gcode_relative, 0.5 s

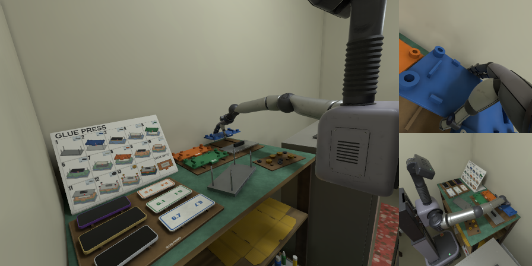R 739 -187 67, 9 19 -98, 98 -20 5, 81, tips 12 -19 98, 18 95 101, 3 97 102, -10 99 97. Base. Camera -47 599 366, 76 -61 -24, -64 -76 -10

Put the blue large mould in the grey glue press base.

G91 G1 X-47.2 Y45.5 Z15.2 A-0.3 B-0.2 C3.1 S80.6
